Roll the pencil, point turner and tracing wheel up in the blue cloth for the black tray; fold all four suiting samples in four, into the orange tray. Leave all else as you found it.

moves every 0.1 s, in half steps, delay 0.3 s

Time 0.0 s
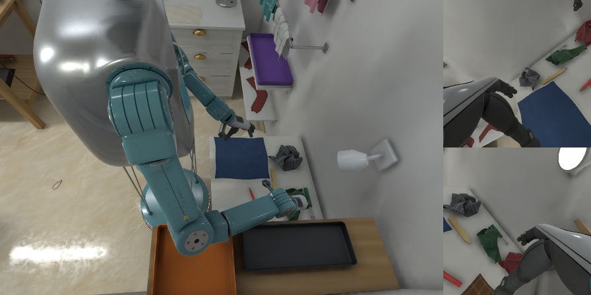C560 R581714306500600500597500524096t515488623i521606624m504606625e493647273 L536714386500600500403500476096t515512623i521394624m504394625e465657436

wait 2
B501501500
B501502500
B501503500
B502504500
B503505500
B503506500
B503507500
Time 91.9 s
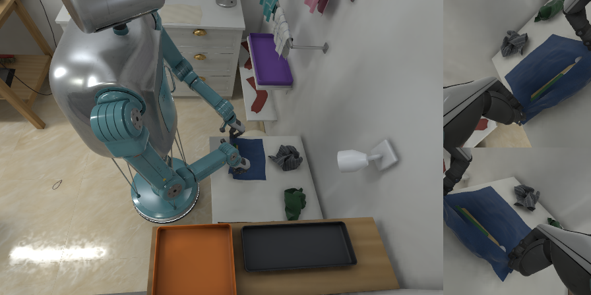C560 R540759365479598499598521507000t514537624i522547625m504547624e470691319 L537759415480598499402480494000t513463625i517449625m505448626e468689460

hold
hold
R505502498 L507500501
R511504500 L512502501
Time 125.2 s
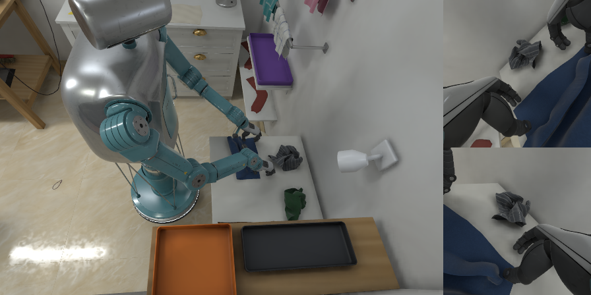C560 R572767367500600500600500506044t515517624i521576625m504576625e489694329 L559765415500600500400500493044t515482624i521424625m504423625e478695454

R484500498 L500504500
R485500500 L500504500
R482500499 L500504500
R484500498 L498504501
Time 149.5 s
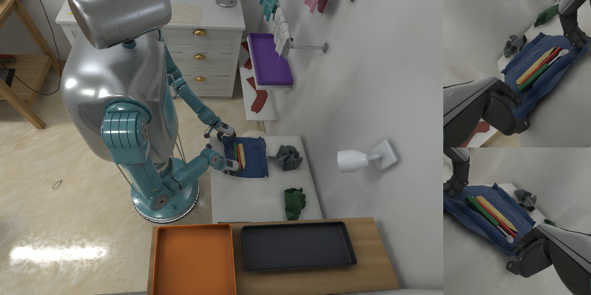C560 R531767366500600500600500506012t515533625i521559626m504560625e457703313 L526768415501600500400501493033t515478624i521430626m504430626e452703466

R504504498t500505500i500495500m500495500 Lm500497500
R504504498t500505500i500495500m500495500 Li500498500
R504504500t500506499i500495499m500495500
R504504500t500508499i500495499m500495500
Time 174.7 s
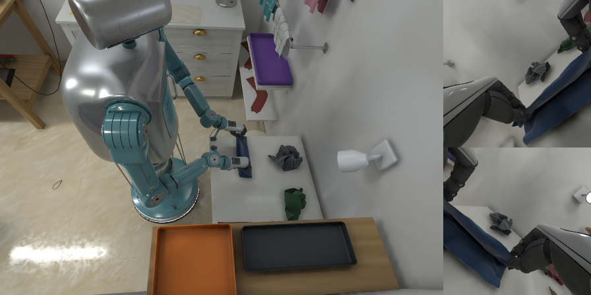C560 R549754366541591503591459506000t516538625i522550626m503547625e452704316 L546754412541591503409541494000t514463626i521450625m504452625e463700468

R473522499499500492500 L472520497501500493500
R476524500501500493500 L477522497501500493500
R478524499501500493500 L478524499499500494500
R478522499499500494500e490500498 L479522498499500494500
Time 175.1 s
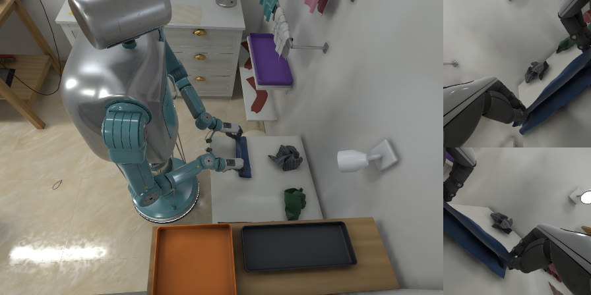C560 R543758365546589503589454506000t516538625i522550626m503547625e445704318 L540758412545589503411546494000t514463626i521450625m504452625e459701467

R487514499500500496500 L487514499
hold
hold
hold
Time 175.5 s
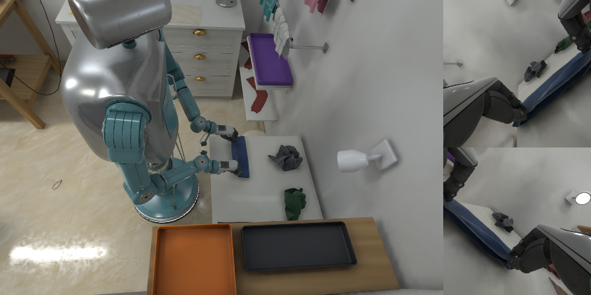C560 R538763365550587503587450506000t516537625i522550626m503547625e443705318 L536762412550587504413550494000t514463626i521450625m504452625e456702466

hold
R499502498500500504500t501517494i498489496m501496498 L500502500499500503500t502479493i499509496m501505498
R497504499500500509500t500507497i499499499m501505500 L497504499499500507500t502490496i500497500m500496499
R497506499500500509500t499494499i500513501m500513499 L496506500500500509500t501505498i500487500m500486500
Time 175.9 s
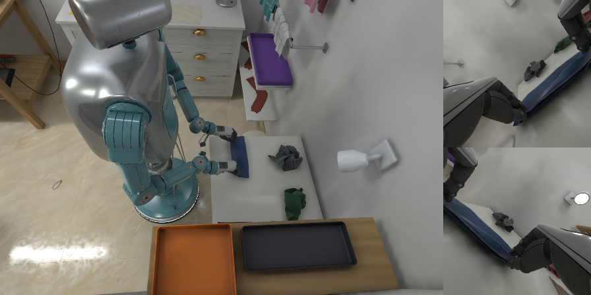C560 R538763365550587504586450506000t516537625i522550626m503547625e443704318 L535763412550587504413550494000t514463626i521450625m504452625e456702466

R497506499500500509500t500488499i500519501m501517500 L496506500500500509500t501513499i500481501m500481500
R496504500500500509500t500485500i500520500m500520500 L496504500500500509500t501517499i500482499m500483500
R496500502499500507500t500490500i500511498m500512500 L497502499501500506500t500511500i500489499
R496500500499500507500t500496500i500504499m500506500 L497500499501500506500t500504500m500496500
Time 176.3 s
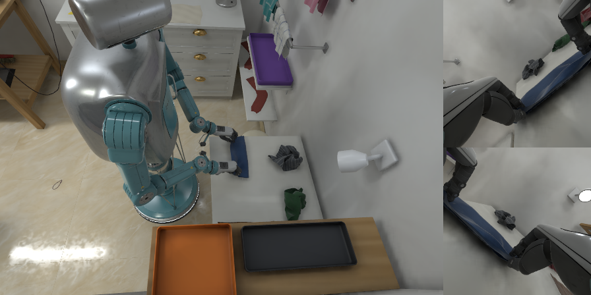C560 R538764365544590503590456506016t515531624i521563627m504560625e443704317 L534764412544590503410544494017t515469625i521437626m504437625e456702466

R496500500501500506500 L497500499499500507500
R496500500501500506500 L496500502499500507500i500501500
R497502499498500505500i500499500 L496500502501500506500i500501500
hold
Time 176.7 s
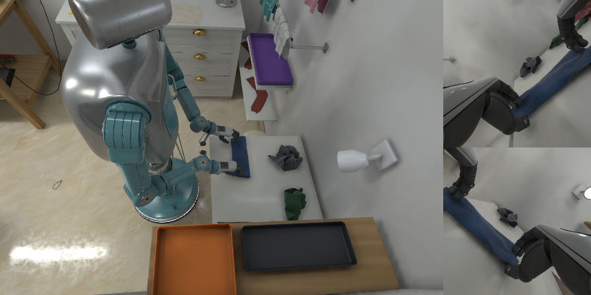C560 R536764365539592503592461506031t515524624i521570625m504569625e443704317 L533764412539592503408540493031t515476624i521430625m504430625e456702467

R498500501501500502500
R498500501
hold
hold
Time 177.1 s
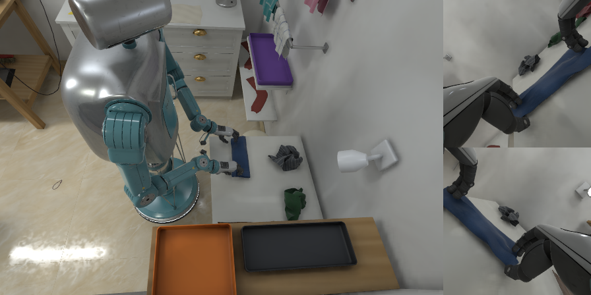C560 R536764365537593503592462506031t515524624i521569625m504569625e444704316 L533764412537593503408538494031t515476625i521431625m504430625e456702467

R495500498498500505500 L494502501499500507500
R488500499499500512500 L487502499499500513500
R487500499500500515500 L485500500498500516500
R487502499499500518500 L486500498498500516500
R487500499498500516500 L487502499498500516500
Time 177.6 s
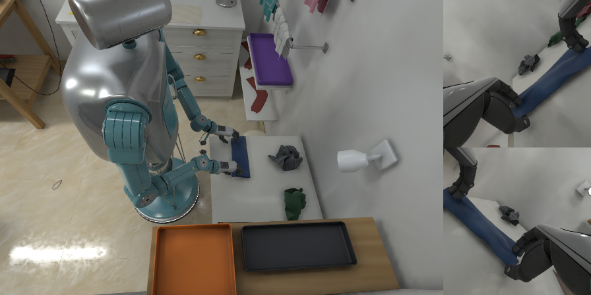C560 R535765364535594502594465506031t515524624i521569625m504569625e444704315 L532765412534594503406535493031t515476625i521431625m504430625e456702468

R485500500498500516500 L485500500500500515500
R482496499499500513500 L482496499499500513500e505496511
R481492497500500511500 L481492497499500512500
R479492498500500509500 L481490497500500509500
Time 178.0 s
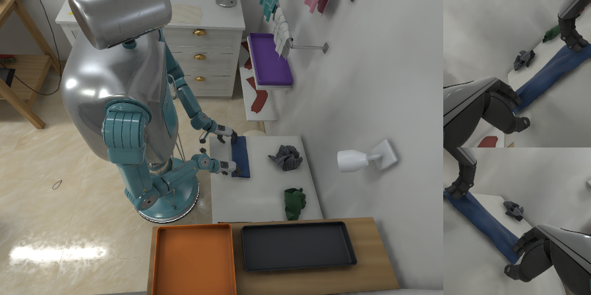C560 R532765364524597502597476506031t515524624i521569625m504569625e446704313 L528765412523597502403523493031t515476625i521431625m504430625e456702469

R482488499500500509500 L482488499500500509500
R491478500500500509500 L491480500499500507500
R500468500499500507500 L500468500501500506500
R507462501500500504500 L506462499500500504500
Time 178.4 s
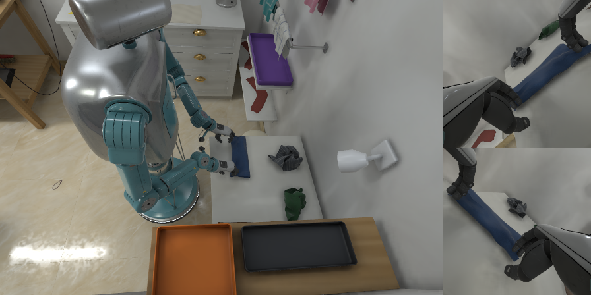C560 R527763364516599501599484507031t515524624i521569625m504569625e445703311 L524763411516599501401516493030t515476625i521431625m504430625e456701471

R509464500500500504500 L507464501500500504500
R504476500 L504476500
hold
hold
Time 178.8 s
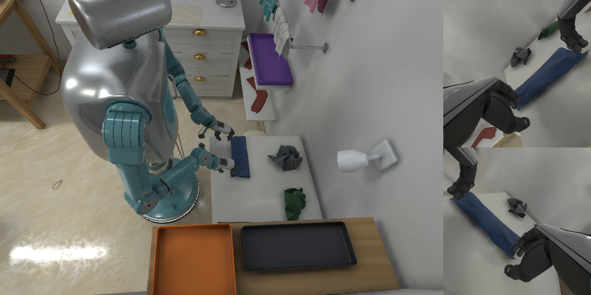C560 R527757364511599501599489507031t515524624i521569625m504569625e447703309 L524757411511599501401511493030t515476625i521431625m504430625e457700472

hold
R504502505502500505500t500494500i500507500m500506500 L511502504498500505500t500505500i500494500m500495500
R508502509505500511500t500489500i500512500m500512500 L523502507494500511500t500511500i500488500m500489500
R511502510505500515500t500484500i500517500m500516500 L527504508493500514500t500516500i500484500m500484500
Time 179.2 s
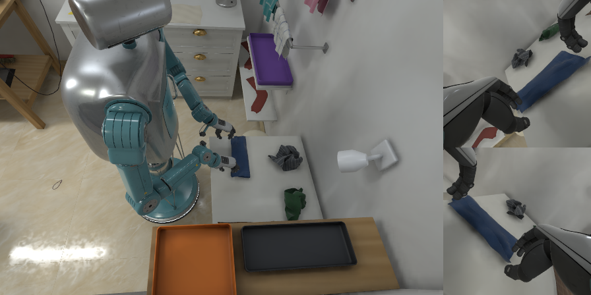C560 R527755364510599501599490507031t515524624i521569625m504569625e447703309 L524755411511599501401511493030t515476625i521431625m504430625e457700472

R509502511505500515500t500485500i500514500m500515500 L525504507493500514500t500515500i500485500m500485500
R507500512506502515500i500509500m500509500 L525502507493500514500
R507500512506500515500 L525502507491500515500e529488507
R509502511505500515500 L526502508491500515500t500502500
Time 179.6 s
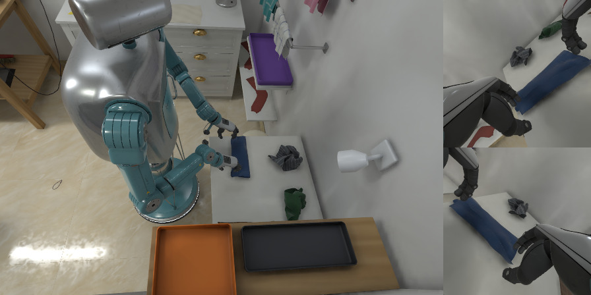C560 R529755366502600504600498506056t515512624i521583626m504583625e452703311 L528755412503600497400503493055t515488625i521418625m504418625e462699473

R509502511505500515500 L526502508493500514500
R509502511506500513500 L526504508493500514500
R509502511506500513500 L525504507492498512500
R507502512506500515500 L525502507492498512500
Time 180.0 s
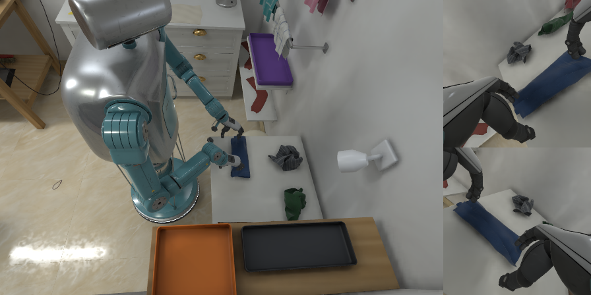C560 R530755369491599508599508506070t515504624i521589626m504589625e457703313 L533756414492599492401492493069t515495625i521411625m504411625e468697473

R507502512506500515500 L524502505492500512500
L517500504497500508500
L505500502499500503500
hold
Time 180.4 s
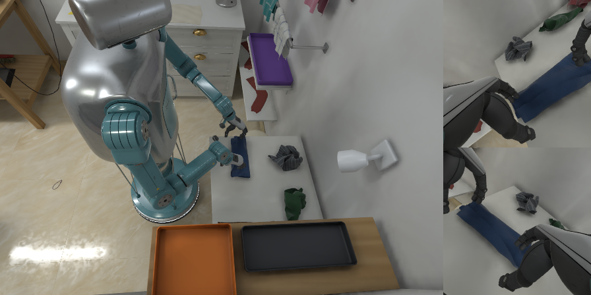C560 R531756371481597512598518507070t515504624i521589625m504589625e462703316 L538756415483598486402482493070t515496625i521411625m504411625e472695473

hold
R498508501 L496512500
R496518502 L492522501
R494522501 L490526502
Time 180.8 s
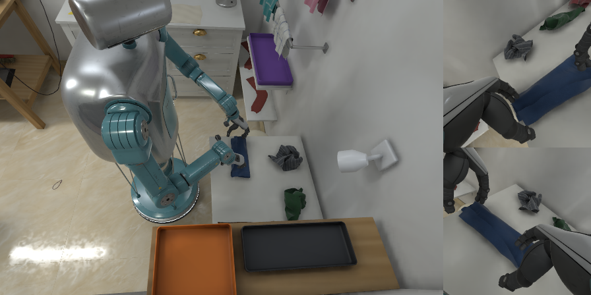C560 R532756372479597513598520507070t515504624i521589625m504589625e462703316 L539756415481597485402479493070t515496625i521411625m504411625e473694473

R494522501 L492524501
R494516501 L494520501
R494512501 L496514500
R493508499 L497510499
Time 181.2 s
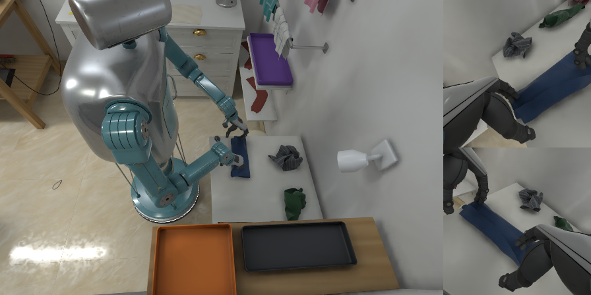C560 R531759372479597513598520507070t515504624i521589625m504589625e461703316 L538760415481597485402480493070t515496625i521411625m504411625e471695472

R493508499e500498496 L496510500
R493508499 L491506500
R493506499 L487502499
R491506500 L482500499
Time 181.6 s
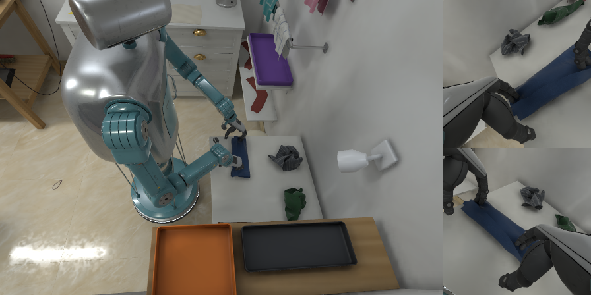C560 R529762372479597513598520507070t515504624i521589625m504589625e460703316 L537763415481597485402480493070t515496625i521411625m504411625e471696471

R491506500 L480500500
R491506500 L479500498
R489504500 L479500496
R488504499 L476498495
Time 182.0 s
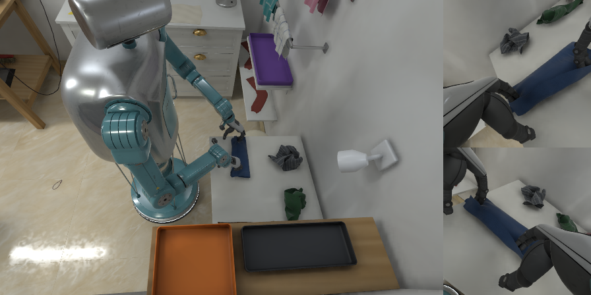C560 R528763372479597513598520507070t515504624i521589625m504589625e459703315 L534764415481597485402480493070t515496625i521411625m504411625e468697472

R488504499 L477498497e491500510
R487504499 L476500495
R485502500 L475502493
R484502498 L473504492
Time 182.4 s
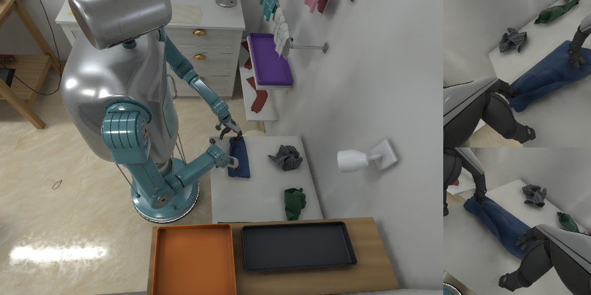C560 R525764372479597513598520507070t515504624i521589625m504589625e457703315 L529764414481597485402480493070t515496625i521411625m504411625e465697474

R484502498 L475504493
hold
L496500500
hold
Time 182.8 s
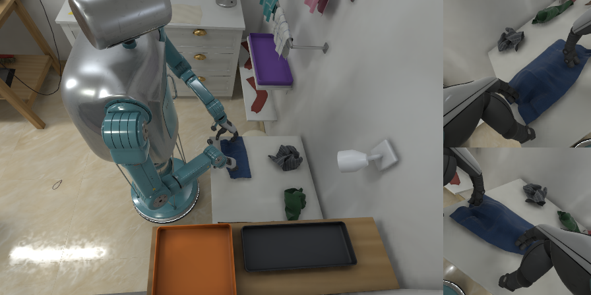C560 R522765371479597513598520507070t515504624i521589625m504589625e455704314 L524764413481597485402480493070t515496625i521411625m504411625e462698474

L500500500
R500496500 L500498500
R498486501 L498488501
R497474499 L498474501
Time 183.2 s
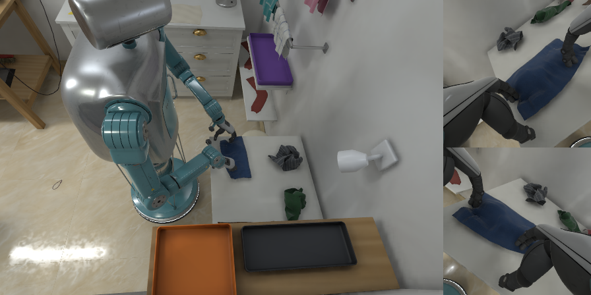C560 R522765371479597513598520507070t515504624i521589625m504589625e454704314 L523764413481597485402480493070t515496625i521411625m504411625e462698475

R496468500 L496468502
R499468503498500501500 L499466507
R518474516494500496500 L514466527498500496500
R541478532491500489500 L530464548499500492500
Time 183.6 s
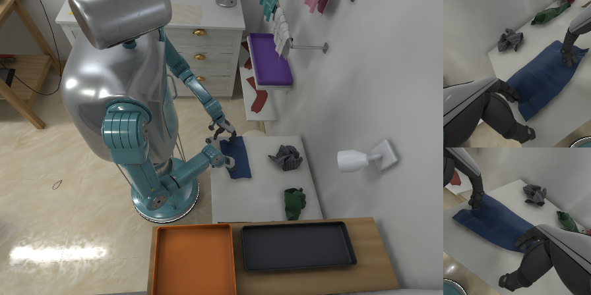C560 R521761371479597513598520507070t515504624i521589625m504589625e454703313 L522761413481597485402480493070t515496625i521411625m504411625e462698476

R551482541489498485500e545500537 L538464562498500490500
R553482540489498485500e558494527 L538464562498500490500
R552482538489498485500e557494530 L537464560497500488500
R550484539489498485500e546494539 L538466557497500488500
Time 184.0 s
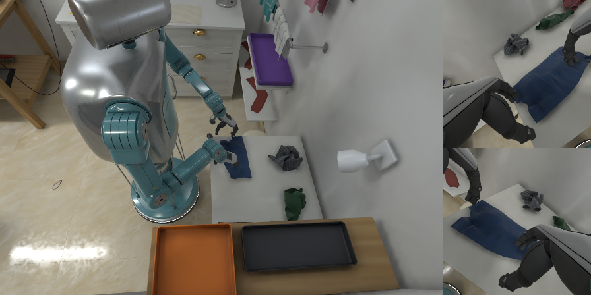C560 R526756376484598508599516506070t515504624i521589625m504589625e460704319 L526753420485598484402483493070t515496625i521411625m504411625e462694483

R543492533493500488500 L546480550500500489500
R535502526499500492500 L556492539500498491500
R531508521500500496500 L559500531501500493500
R531508521500500496500 L561500530500500491500e528486503
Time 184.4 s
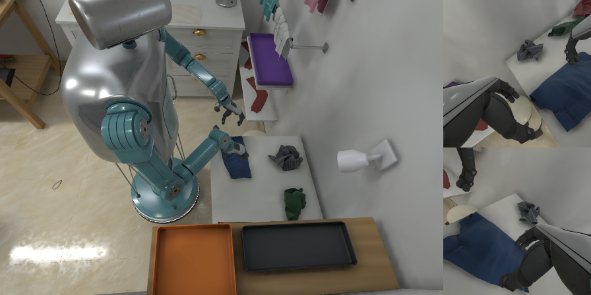C560 R538752384494600500600506507070t515504624i521589625m504589625e469702326 L535746432493598482401491494070t515496625i521411625m504411625e462689492

R530506524502500495500 L560500532500500491500
R527508521500500496500 L555500530501500493500
R518504512 L534500518500500496500
hold
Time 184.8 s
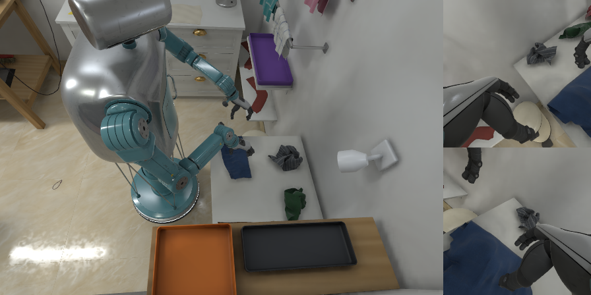C560 R545754389498600500600502506070t515504624i521589625m504589625e474701332 L549746440499599483400498493070t515496625i521411625m504411625e468687492

R500500500
hold
R500504500t500499500i500501500m500501500
R498518501502496499500
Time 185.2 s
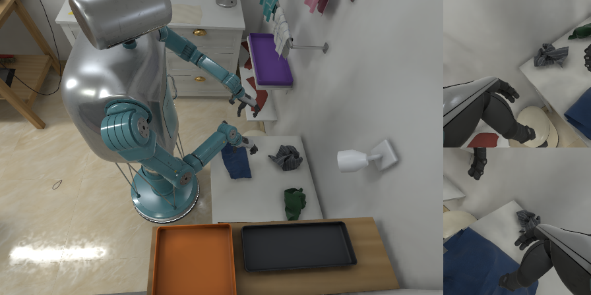C560 R548755391499600500600501506070t515504624i521589625m504589625e475701334 L554746443501599483400500494070t515496625i521411625m504411625e470686491

R496532502502492499500
R494540501500490500500
R495540502500490500500
R496532502
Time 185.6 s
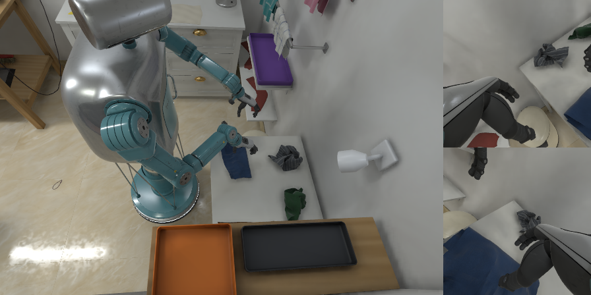C560 R548757391500600500600500508071t515503624i521590626m504590625e475701333 L554746443501599483400500493070t515496625i521411625m504411625e470686492

R498522501
R500518500
R500518500
R500510500
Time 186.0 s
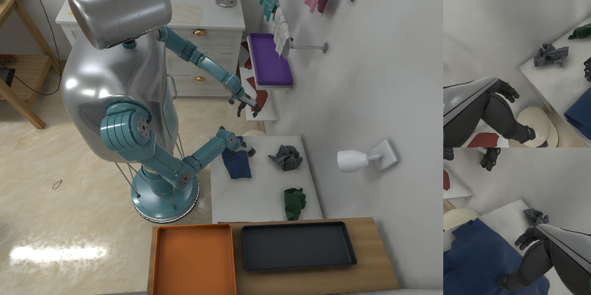C560 R547764391500600500599500514072t515503624i521590626m504590625e475701334 L554746443501599483400500493070t515496625i521411625m504411625e470686492

hold
R500500500
hold
Rt500504500i500498500m500497500
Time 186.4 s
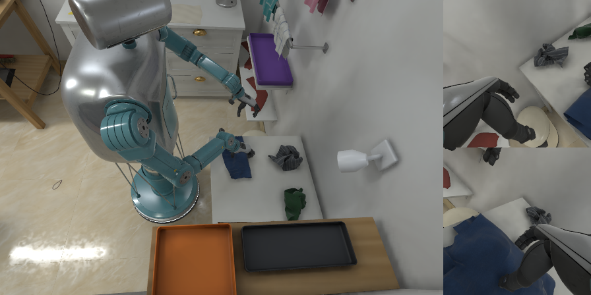C560 R547767391500600500599500514072t515503624i521590625m504590625e475701335 L554746443501599483400500493070t515496625i521411625m504411625e470686492

Rt500509500i500492500m500492500
R498500501t500513500i500488500m500488500
Rt500511500i500489500m500490500
R497500499t500503500i500499500m500499500
R497500499t500507500i500497500m500498500
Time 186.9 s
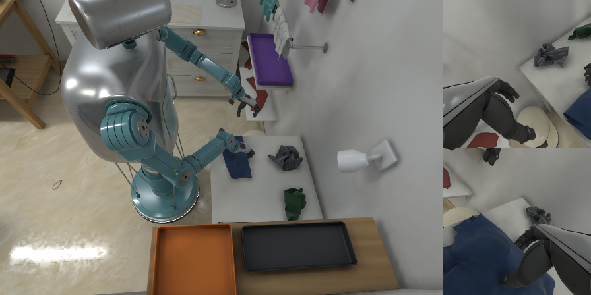C560 R547767391500600500599500513058t515511624i521583626m504583625e475701335 L554746443501599483400500493070t515496625i521411625m504411625e470686492

R496502500t500508499i500496499
hold
R497502499t500508499i499494499m500496499
R497502499
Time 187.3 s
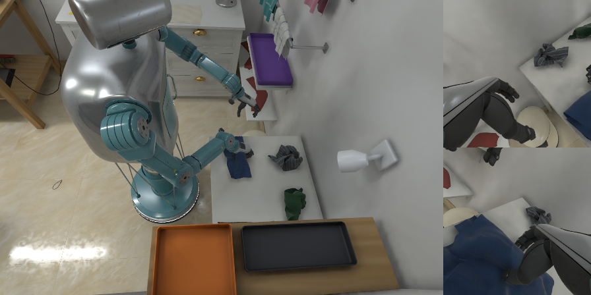C560 R546767391500600500599500513050t515515624i521581626m504580625e474701334 L554746443501599483400500493070t515496625i521411625m504411625e470686492

R497502499
Ri500494500
hold
hold
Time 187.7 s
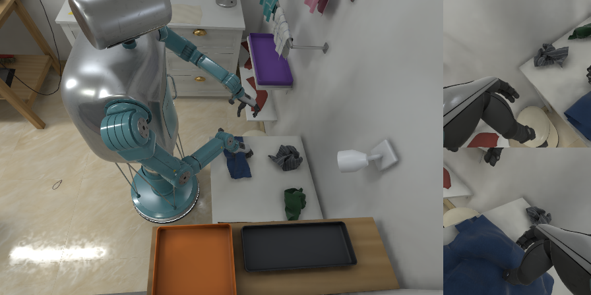C560 R546767391500600500599500514050t515516624i521580625m504580625e474701334 L554746443501599483400500493070t515496625i521411625m504411625e470686492

hold
hold
hold
hold
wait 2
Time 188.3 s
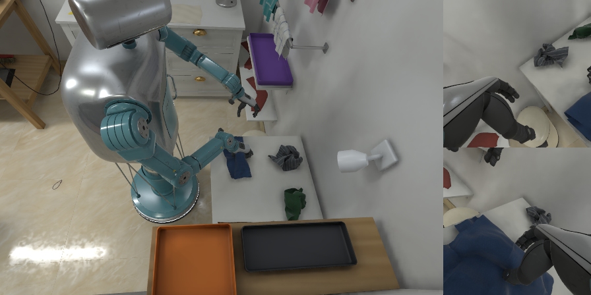C560 R546767391500600500599500513050t515515624i521580625m504580625e474701334 L554746443501599483400500493070t515496625i521411625m504411625e470686492

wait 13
R497500499
hold
R498502501
hold
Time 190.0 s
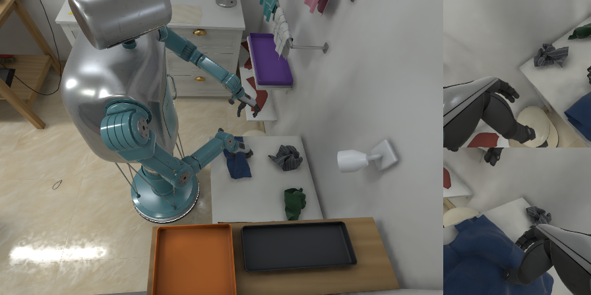C560 R545767391500600500599500513049t515516624i521580625m504580625e474701334 L554746443501599483400500493070t515496625i521411625m504411625e470686492

hold
hold
hold
R498502501
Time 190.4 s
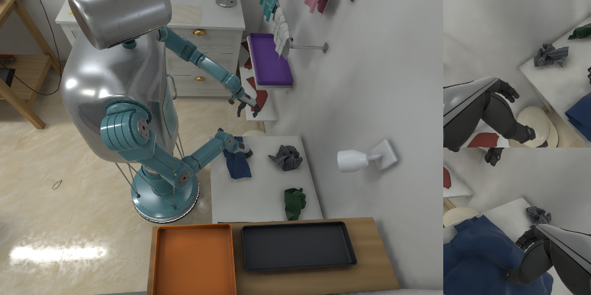C560 R545767391500600500599500513049t515515624i521580625m504580625e474701334 L554746443501599483400500493070t515496625i521411625m504411625e470686492

hold
hold
hold
hold
hold
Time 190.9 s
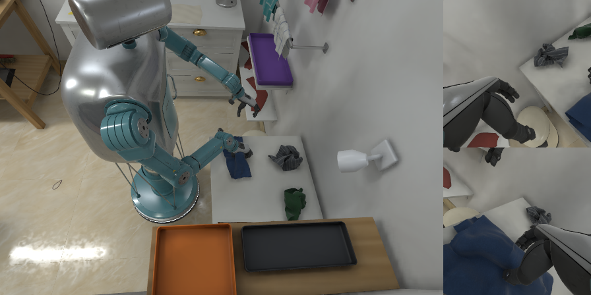C560 R545767391500600500599500513049t515515624i521580625m504580625e474701334 L554746443501599483400500493070t515496625i521411625m504411625e470686492

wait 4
R499500498499500498500
R499496498500500496500
R500496500
R500496500500500496500
R500496500
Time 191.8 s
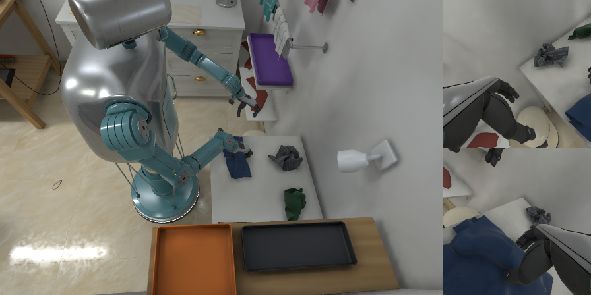C560 R545767391501600500599499513049t515516624i521580625m504579625e473701334 L554746443501599483400500493070t515496625i521411625m504411625e470686492

R497496499501500497500t501507500m500497500
R500496500500500496500m500497500
R500496500500500496500i500495500m500497500
R500496500500500496500t501506499
